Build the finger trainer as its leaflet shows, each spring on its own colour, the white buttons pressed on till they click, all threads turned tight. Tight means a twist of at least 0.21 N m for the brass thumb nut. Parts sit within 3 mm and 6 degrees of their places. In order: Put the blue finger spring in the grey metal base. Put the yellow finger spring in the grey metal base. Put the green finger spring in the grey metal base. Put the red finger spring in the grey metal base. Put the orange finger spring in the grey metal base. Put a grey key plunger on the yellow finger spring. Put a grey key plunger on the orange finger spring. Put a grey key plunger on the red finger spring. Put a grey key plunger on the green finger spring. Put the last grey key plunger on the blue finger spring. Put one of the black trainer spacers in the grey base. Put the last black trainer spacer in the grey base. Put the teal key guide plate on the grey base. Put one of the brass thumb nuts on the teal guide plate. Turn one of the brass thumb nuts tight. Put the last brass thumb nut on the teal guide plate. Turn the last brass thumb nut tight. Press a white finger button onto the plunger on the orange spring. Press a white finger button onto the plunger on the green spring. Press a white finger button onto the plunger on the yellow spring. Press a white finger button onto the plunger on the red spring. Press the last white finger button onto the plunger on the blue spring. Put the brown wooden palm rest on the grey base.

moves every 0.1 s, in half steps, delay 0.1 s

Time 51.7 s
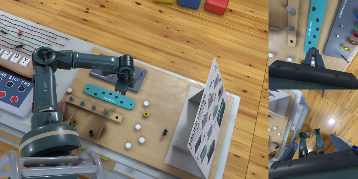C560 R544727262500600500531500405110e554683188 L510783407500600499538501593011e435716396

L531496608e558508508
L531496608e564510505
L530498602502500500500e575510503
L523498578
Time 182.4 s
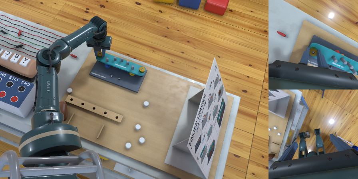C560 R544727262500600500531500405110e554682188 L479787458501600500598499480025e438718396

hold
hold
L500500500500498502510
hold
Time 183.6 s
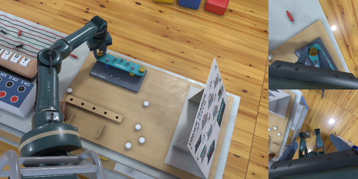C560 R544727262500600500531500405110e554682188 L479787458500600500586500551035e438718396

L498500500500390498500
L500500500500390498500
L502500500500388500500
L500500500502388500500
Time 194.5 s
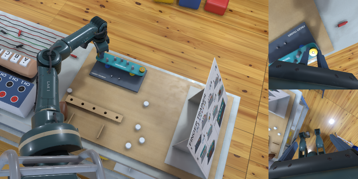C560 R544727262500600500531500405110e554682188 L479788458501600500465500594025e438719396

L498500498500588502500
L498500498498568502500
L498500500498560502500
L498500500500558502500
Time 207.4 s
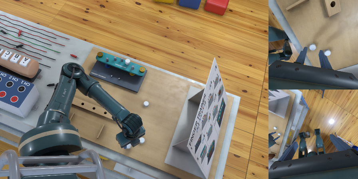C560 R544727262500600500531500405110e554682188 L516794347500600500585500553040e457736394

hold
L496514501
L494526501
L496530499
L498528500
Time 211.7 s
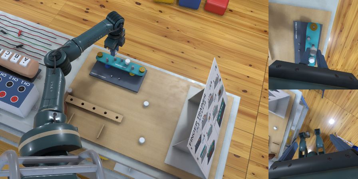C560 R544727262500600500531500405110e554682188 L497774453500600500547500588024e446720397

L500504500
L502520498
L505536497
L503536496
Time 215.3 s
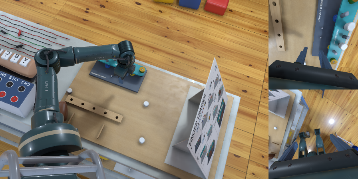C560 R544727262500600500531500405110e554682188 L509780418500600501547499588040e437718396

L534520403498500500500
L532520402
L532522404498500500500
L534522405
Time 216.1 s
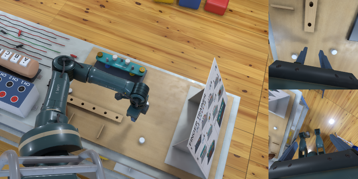C560 R544727262500600500531500405110e554682188 L524789375499600501547500588040e452729396

L530518412
L524514429
L515510456
L506504479
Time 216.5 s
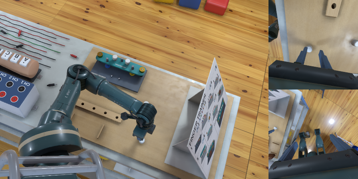C560 R544727262500600500531500405110e554682188 L530793357500600500547500588040e464737392

hold
L500500500
hold
L500502500
L498514500
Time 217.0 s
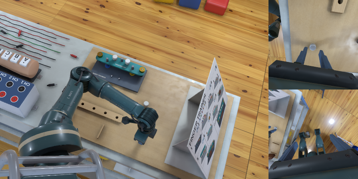C560 R544727262500600500531500405110e554682188 L531794354500600500547500588040e466738391

L494526499
L496530499
L498528500
L500518500
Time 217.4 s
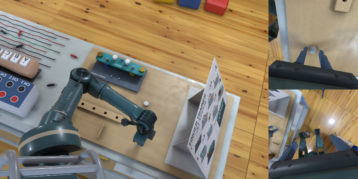C560 R544727262500600500531500405110e554682188 L530799354500600500547500588040e465740391

L500508500
L500504500
hold
hold
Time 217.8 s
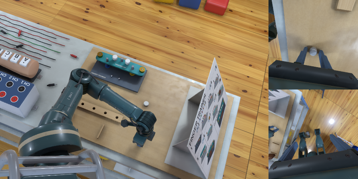C560 R544727262500600500531500405110e554682188 L530801354500600500547500588040e465741391

L500498500500500500460
hold
hold
hold
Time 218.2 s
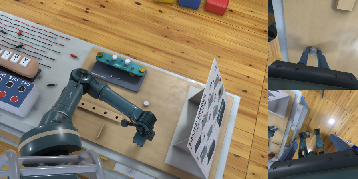C560 R544727262500600500531500405110e554682188 L530801354500600500547500588025e465741391

hold
hold
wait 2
L500482502
L500462510
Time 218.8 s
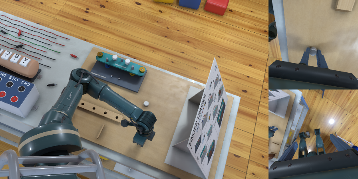C560 R544727262500600500531500405110e554682188 L530801354500600500547500588024e465741391

L496446540500504500500
L490440571500506502500
L487450593500506500500
L487468604500506500500
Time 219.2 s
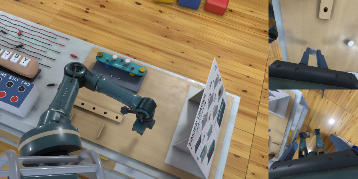C560 R544727262500600500531500405110e554682188 L529789365500600500549500587024e460734394

L486478609502506500500
L486480609502506500500
L486480609502506500500
L486480609502506500500
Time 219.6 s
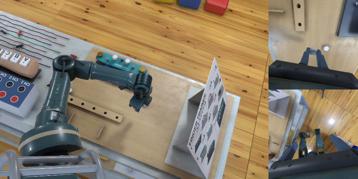C560 R544727262500600500531500405110e554682188 L526784389500600500553500585024e451727396

L486480609502506500500
L486480609502506502500
L484480609502506502500
L486480609502506500500
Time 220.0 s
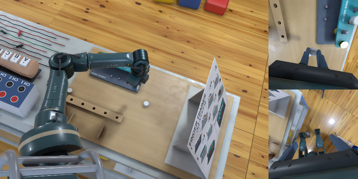C560 R544727262500600500531500405110e554682188 L523779413500600499557501582024e449724397

L486480607502506500500
L488480602
L490484582502504500500
L493490554
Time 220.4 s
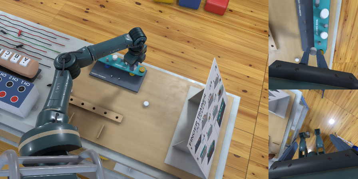C560 R544727262500600500531500405110e554682188 L519775435500600499560501580024e454724397

L497496526
hold
L502500500
hold
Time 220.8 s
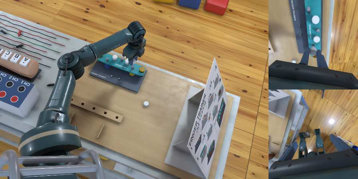C560 R544727262500600500531500405110e554682188 L519774440500600500561500579024e457724396

L500504500
L502520498
L502536498
L502534498
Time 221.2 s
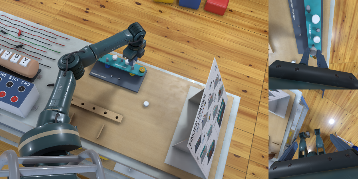C560 R544727262500600500531500405110e554682188 L519777440500600500561500579024e458724396

L500524498
L500520500
L500520500
L500518500
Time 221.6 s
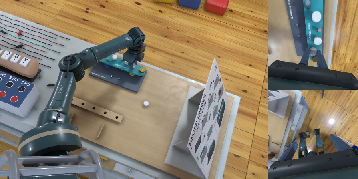C560 R544727262500600500531500405110e554682188 L519782440500600500561500579024e458726396

L500514500
L498514500
L500516500
L498516500
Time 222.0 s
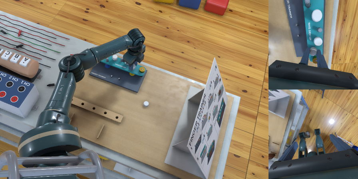C560 R544727262500600500531500405110e554682188 L519784440501600500561499579024e458727396

hold
hold
L500508502
L500502502
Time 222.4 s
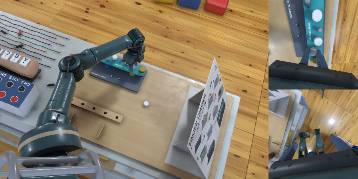C560 R544727262500600500531500405110e554682188 L519784440501600500561499579024e458727396

L500498500
L498496500
hold
L500496500
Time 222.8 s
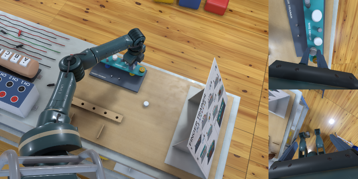C560 R544727262500600500531500405110e554682188 L519784440500600500561500579024e458727396

hold
hold
L500500500
L500502500500500500511
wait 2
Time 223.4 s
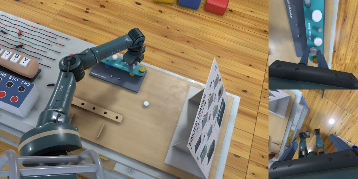C560 R544727262500600500531500405110e554682188 L519784440500600500561500579030e458727396

hold
L500498500
L500484498
L504472491500500500505
L516472462
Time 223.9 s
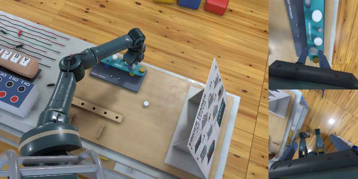C560 R544727262500600500531500405110e554682188 L519782440500600500561500579035e458726396

L530484433
L535510415
L536532413
L536544413
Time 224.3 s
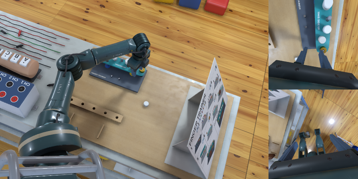C560 R544727262500600500531500405110e554682188 L525780427500600500561500579040e456726396

L536544413498502498500
L536542413
L533540419498500500500e522516494
L525532438
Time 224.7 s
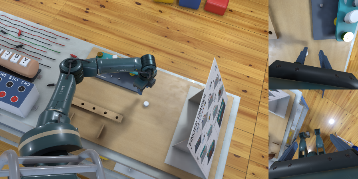C560 R544727262500600500531500405110e554682188 L532789408500600501562500579040e458731395

L516520460
L508510481
hold
hold
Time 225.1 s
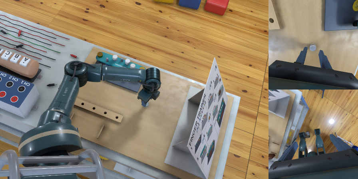C560 R544727262500600500531500405110e554682188 L536794399500600500561500579040e461733394

L500500500
L500502500
L498514500
L498526500
L498528500
L498526500
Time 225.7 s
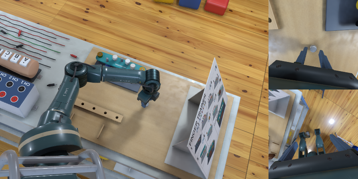C560 R544727262500600500531500405110e554682188 L536797399500600500561500579040e461734394

L500518500
L500510500
hold
hold
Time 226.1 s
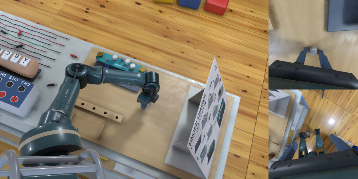C560 R544727262500600500531500405110e554682188 L536801398500600500561500579040e462735393

L500500500500500500460
hold
hold
hold
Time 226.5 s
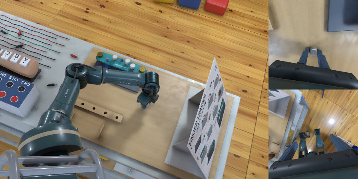C560 R544727262500600500531500405110e554682188 L536801398500600500561500579026e462735393

hold
hold
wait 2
L500484502
L499464504500498500500
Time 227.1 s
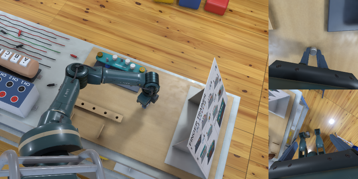C560 R544727262500600500531500405110e554682188 L536801398499600500561500579024e462735393

L493438513500496500500
L485424525500494500500
L472426547500494500500
L462442566500494500500
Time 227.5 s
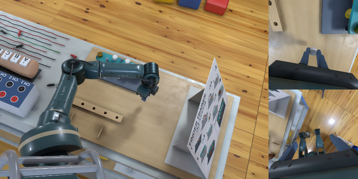C560 R544727262500600500531500405110e554682188 L534787403500600500559500581024e459731395

L456462579500492500500
L452478584500492502500
L452484588500492502500
L452484588502492500500
